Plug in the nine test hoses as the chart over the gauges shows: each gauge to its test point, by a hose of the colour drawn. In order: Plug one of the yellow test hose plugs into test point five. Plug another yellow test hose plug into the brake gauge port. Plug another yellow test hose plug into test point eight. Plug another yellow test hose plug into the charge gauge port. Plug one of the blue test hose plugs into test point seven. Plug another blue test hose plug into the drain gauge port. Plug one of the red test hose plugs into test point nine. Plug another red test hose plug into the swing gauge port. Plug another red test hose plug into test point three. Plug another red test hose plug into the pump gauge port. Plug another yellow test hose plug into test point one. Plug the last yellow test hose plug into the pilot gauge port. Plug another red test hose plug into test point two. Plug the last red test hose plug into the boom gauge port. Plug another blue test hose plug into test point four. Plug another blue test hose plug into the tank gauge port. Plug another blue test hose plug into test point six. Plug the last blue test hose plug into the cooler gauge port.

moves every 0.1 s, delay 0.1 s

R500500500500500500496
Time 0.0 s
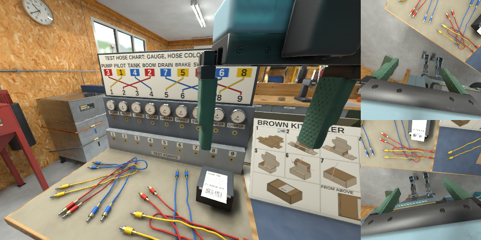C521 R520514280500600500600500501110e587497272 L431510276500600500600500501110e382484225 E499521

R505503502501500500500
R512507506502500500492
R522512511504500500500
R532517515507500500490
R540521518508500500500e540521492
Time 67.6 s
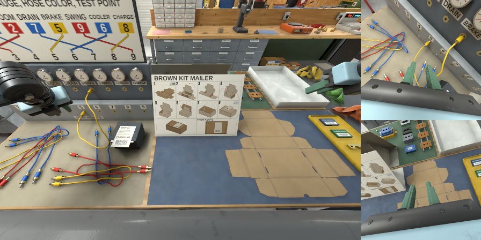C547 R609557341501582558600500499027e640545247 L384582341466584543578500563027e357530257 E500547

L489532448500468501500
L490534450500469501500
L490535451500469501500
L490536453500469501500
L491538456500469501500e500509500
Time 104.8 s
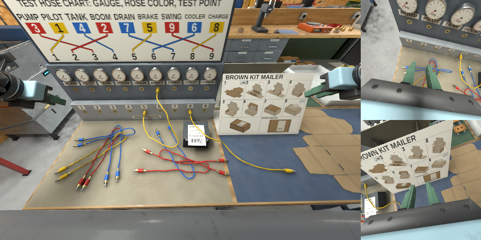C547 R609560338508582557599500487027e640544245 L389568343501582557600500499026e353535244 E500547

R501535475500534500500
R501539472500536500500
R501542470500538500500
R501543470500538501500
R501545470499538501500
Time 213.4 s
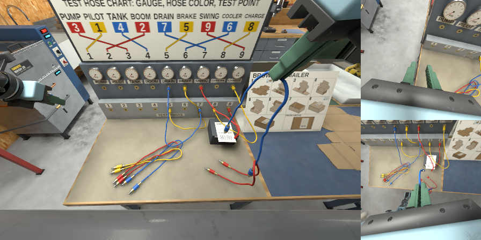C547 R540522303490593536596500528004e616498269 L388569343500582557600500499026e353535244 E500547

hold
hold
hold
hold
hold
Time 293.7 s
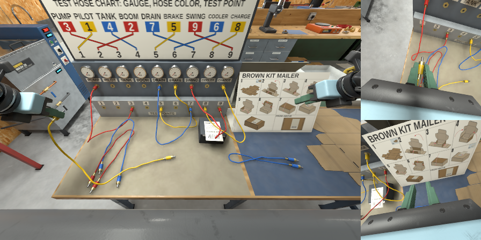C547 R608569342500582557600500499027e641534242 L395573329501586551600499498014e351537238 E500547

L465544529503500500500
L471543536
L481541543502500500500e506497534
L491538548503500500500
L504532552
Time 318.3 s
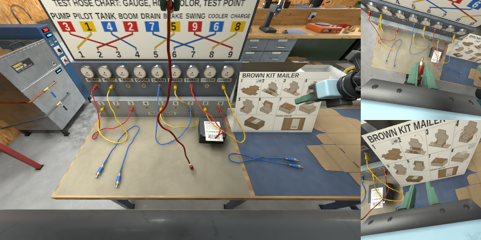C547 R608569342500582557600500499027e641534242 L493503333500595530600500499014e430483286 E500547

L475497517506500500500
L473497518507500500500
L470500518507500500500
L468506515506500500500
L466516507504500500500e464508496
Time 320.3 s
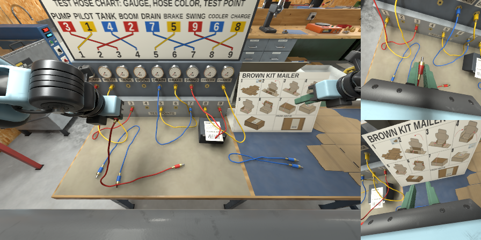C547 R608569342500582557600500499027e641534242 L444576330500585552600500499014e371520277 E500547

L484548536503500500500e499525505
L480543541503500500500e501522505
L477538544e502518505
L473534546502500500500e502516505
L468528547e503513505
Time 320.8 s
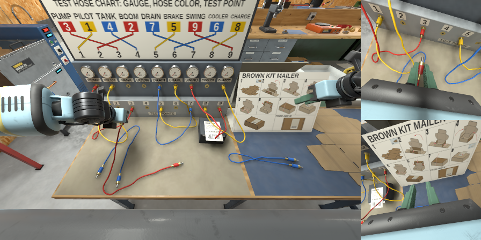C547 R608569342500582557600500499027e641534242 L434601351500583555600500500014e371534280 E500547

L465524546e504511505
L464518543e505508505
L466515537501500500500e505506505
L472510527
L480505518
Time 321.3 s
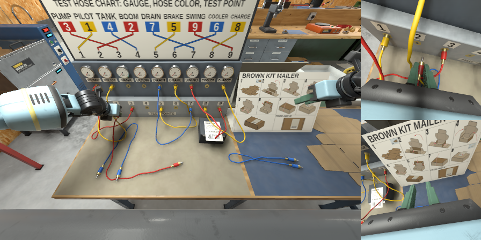C547 R608569342500582557600500499027e641534242 L416613373501583556600500500014e374539283 E500547

L490501510
hold
L500499501
hold
hold
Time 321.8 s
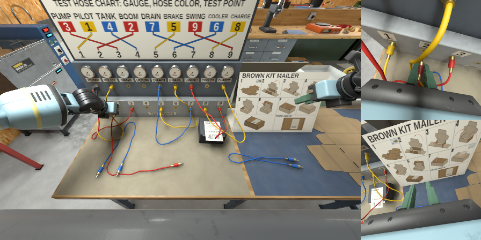C547 R608569342500582557600500499027e641534242 L412613376500582557600500500014e375540284 E500547

hold
hold
hold
hold
hold
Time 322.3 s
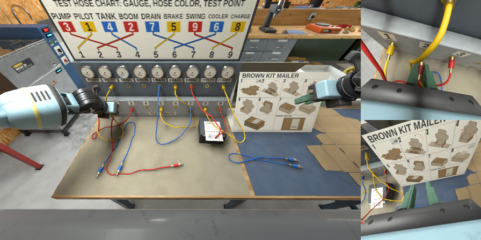C547 R608569342500582557600500499027e641534242 L412613376500582557600500500014e375540284 E500547

hold
hold
hold
L499500506500501501500
L499500512
L500500514500501500500
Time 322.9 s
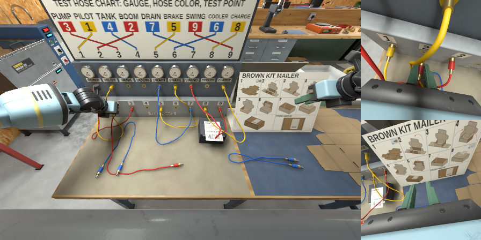C547 R608569342500582557600500499027e641534242 L412613378500582557600500499014e375540284 E500547

L500500513
L500499512
L500499514
L500499516
L499498516
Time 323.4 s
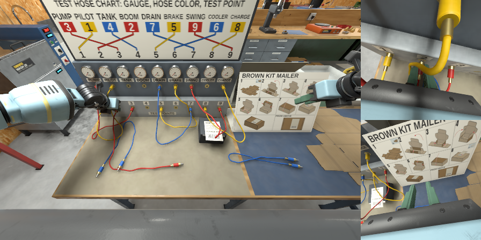C547 R608569342500582557600500499027e641534243 L412613384501583556600500498014e379541289 E500547

L499499516
L499498511
L499499508
L499499504
L500500502
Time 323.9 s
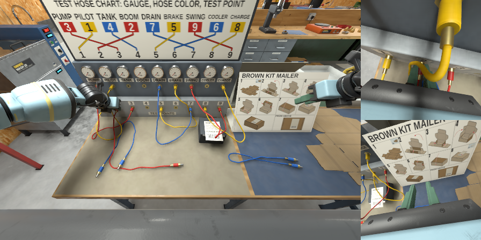C547 R608569342500582557600500499027e641534242 L412613385501583556600500498014e380542289 E500547

L500500501
hold
hold
hold
L500500501
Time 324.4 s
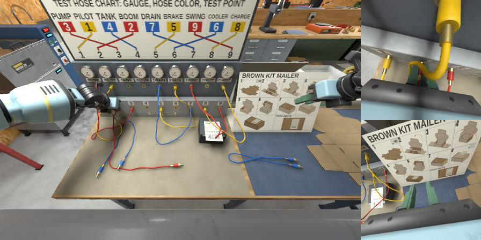C547 R608569342500582557600500499027e641534242 L412613384501582557600500498014e380541288 E500547

L500500499
L500500498
L500500499
L500500500499500500513
hold
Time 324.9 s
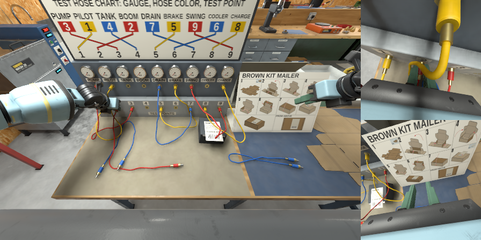C547 R608569342500582557600500499027e641534242 L412613384501582557600500498014e379541288 E500547

hold
L500499501
L500498500
L500492496
L500483492
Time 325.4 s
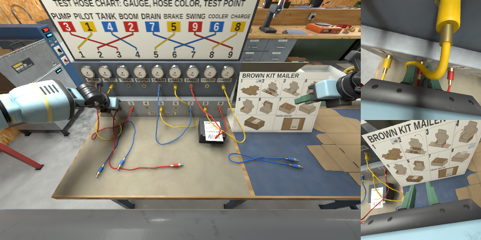C547 R608569342500582557600500499027e641534242 L412613384501582557600500498027e379541288 E500547

L500472486
L500464481e485480484
L500460478e484478481
L500458477
L500460478
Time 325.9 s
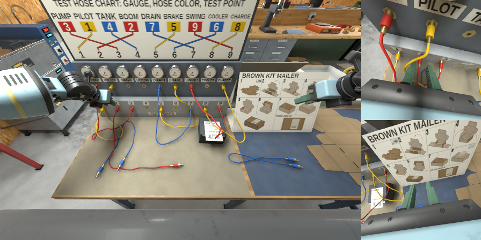C547 R608569342500582557600500499027e641534242 L412595375501582557600500498027e372533281 E500547

L500463480
L500471484
L500481489
L500491495
L500497499
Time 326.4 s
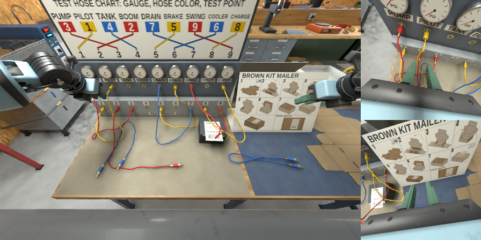C547 R608569342500582557600500499027e641534242 L412579366501582557600500498027e367527273 E500547

hold
L500500500
hold
hold
hold
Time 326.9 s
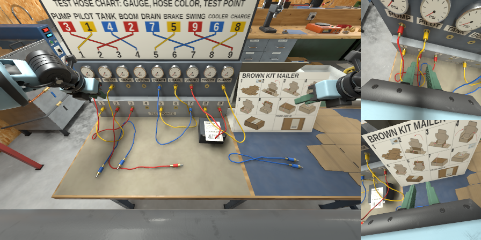C547 R608569342500582557600500499027e641534242 L412579366501582557600500498027e366527273 E500547

hold
hold
hold
hold
L508496494500503500500
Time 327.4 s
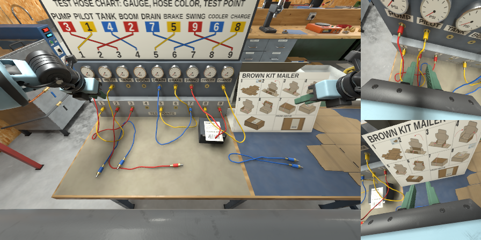C547 R608569342500582557600500499027e641534242 L412579366501582557600500498027e366527273 E500547

L518491488500507500500
L530489480500514500500
L540490473500520500500e497494494
L548494468500522500500
L551500466500523500500
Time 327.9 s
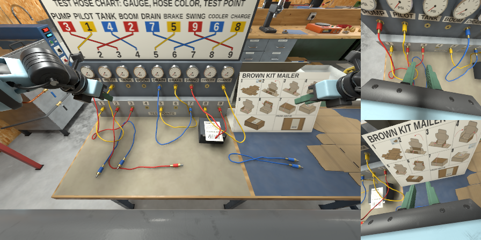C547 R608569342500582557600500499027e641534242 L427574355514582555597501474027e365525270 E500547

L553506466499523499500
L553511466499523499500
L552516466500523500500e509500513
L550520467500522500500e513501517
L549524467499521500500e515504520
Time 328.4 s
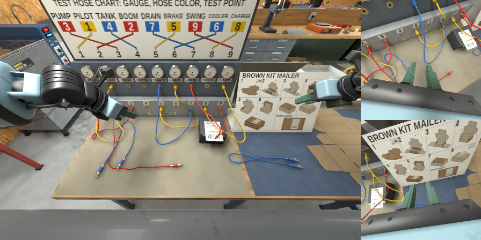C547 R608569342500582557600500499027e641534242 L455580336535582544577501437027e368525274 E500547

L547528468499520500500e518508523
L545533470500520499500e522512525
L543537471500520499500
L540540472500519500500
L537543475500517500500
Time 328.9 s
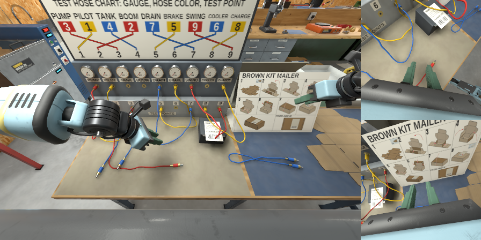C547 R608569342500582557600500499027e641534242 L480598320549583527548500412027e379531287 E500547

L531545479499515500500
L524543483499512500500
L515535489500507499500
L507525495
L502512498
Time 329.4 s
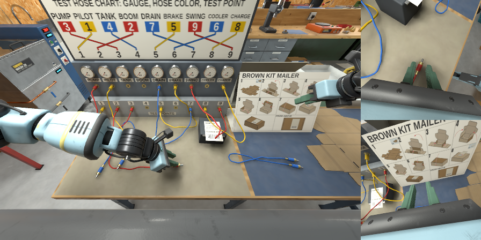C547 R608569342500582557600500499027e641534242 L493619311554583516528500404027e391545296 E500547

L500504499500500500500
hold
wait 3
L500499501
L499499501
hold
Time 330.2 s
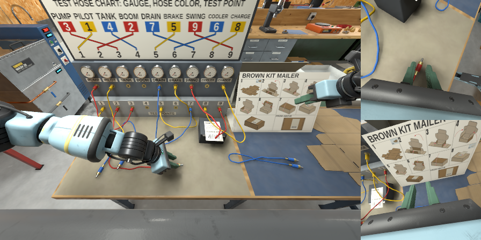C547 R608569342500582557600500499027e641534242 L493621311554583516528500404027e392548297 E500547

hold
hold
L502506500
L503512500
L503515501
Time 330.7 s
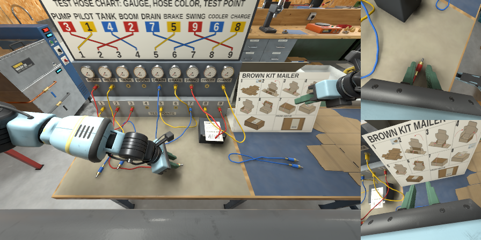C547 R608569342500582557600500499027e641534242 L494623311554583516528500404027e392549297 E500547

L502516501e504508501
L501514500e503507501
L500511499e501507500
L499507499
L500502501501501500500
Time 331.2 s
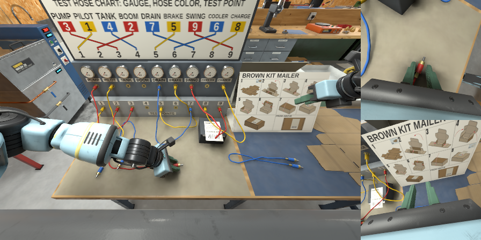C547 R608569342500582557600500499027e641534242 L494630311554583516528500404027e394553297 E500547

hold
L500501500500500500473
hold
hold
hold
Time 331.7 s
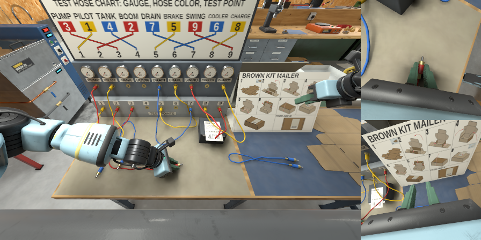C547 R608569342500582557600500499027e641534242 L494630311554582516528500404014e394553297 E500547

hold
hold
L492498496
L482494492
L472485490500499500500
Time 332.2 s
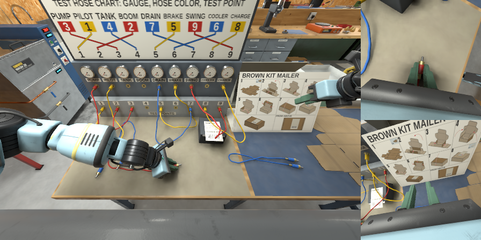C547 R608569342500582557600500499027e641534242 L492629309554582516528500404014e393553296 E500547

L463478491500498500500
L460470499500494500500
L461463510500489500500
L466460522499486500500
L472459531499485500500e483472481
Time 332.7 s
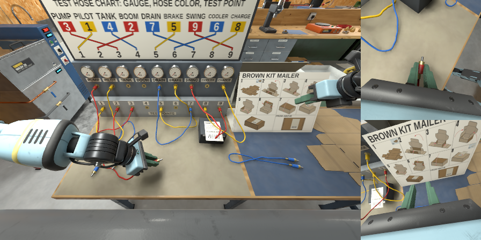C547 R608569342500582557600500499027e641534242 L472614310552582523540501408014e375543284 E500547

L478460538500484500500e492475489
L481462542500482501500e497479495
L484465545500481501500e502483501
L486466547501481500500e508485506
L488468549501480500500e510484509
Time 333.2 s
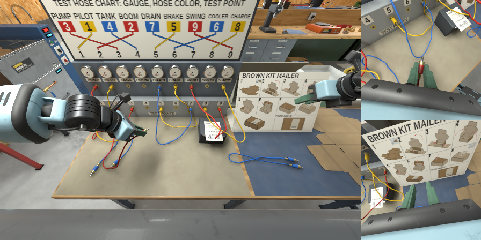C547 R608569342500582557600500499027e641534242 L461593332542582538567500426014e370531278 E500547

L489470551500479500500e516484514
L490474552500478501500
L490477554501476501500
L490484556501472500500
L491491557501471500500e535494526
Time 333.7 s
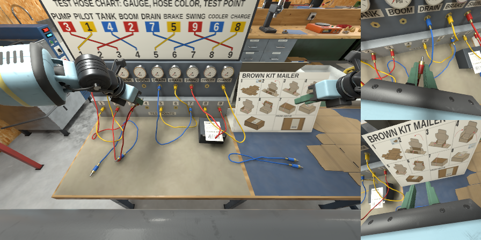C547 R608569342501582557600500499027e641534242 L455579360523583552592500460014e380523286 E500547

L493504551501473501500e538498526
L494514543501477501500e535505523
L496517531501487500500e525509517
L498515519
L499508509500499500500
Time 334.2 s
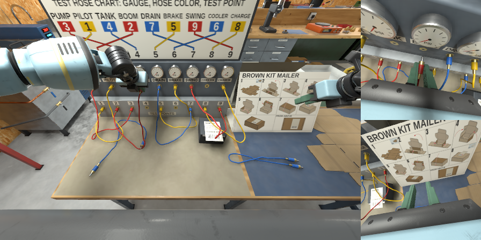C547 R608569342500582557600500499027e641534242 L452582383502583556600500498014e397523298 E500547

hold
hold
hold
hold
hold
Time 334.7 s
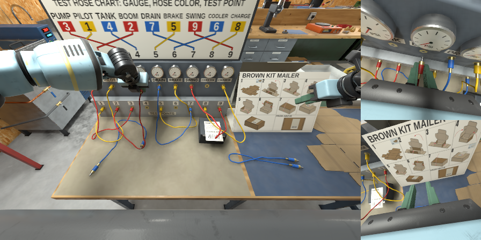C547 R608569342500582557600500499027e641534242 L452583384501583556600500498014e399525299 E500547

L500501500
hold
hold
hold
L500501505
L500501510
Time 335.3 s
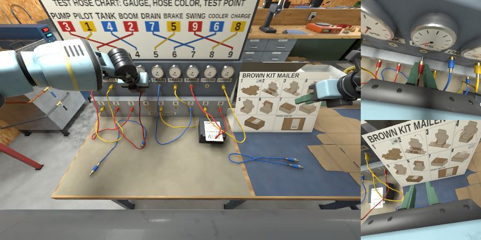C547 R608569342500582557600500499027e641534242 L452584384501583556600500498014e399525299 E500547

L500501512
L501500511
L501500511
L500500513
L500500515
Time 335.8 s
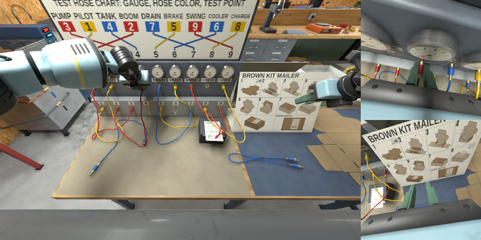C547 R608568342500582557600500499027e641534242 L453584390501583556600500498014e403527302 E500547

L500499516
L500500514502500500500
hold
L500500507
L500500503
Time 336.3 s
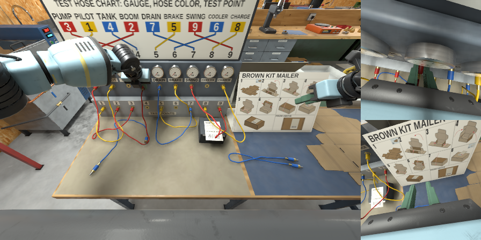C547 R608568342500582558600500499027e641534243 L453584393501584554600500498014e406528303 E500547

L500500502
L500501501
hold
L501501501
hold
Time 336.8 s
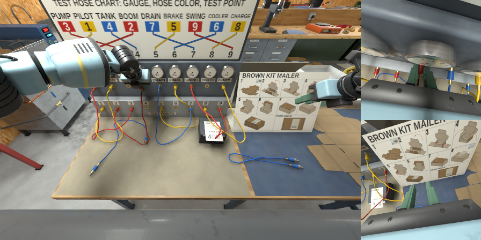C547 R608569342500582557600500499027e641534242 L452584392501583556600500498014e404527302 E500547

hold
hold
L500500499
L500500497
L500500498
L500500499500500500513
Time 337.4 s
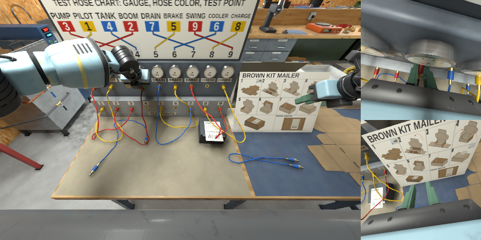C547 R608569342500582557600500499027e641534241 L452584391501582557600500498014e404527301 E500547

L500500500
hold
hold
hold
hold
L500492493
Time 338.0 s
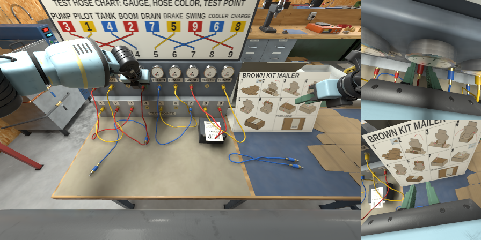C547 R608569342500582557600500499027e641534242 L452584392501582557600500498027e404527302 E500547

L499483485
L494476473
L489477461
L482486452
L477498446499498500500e461491471
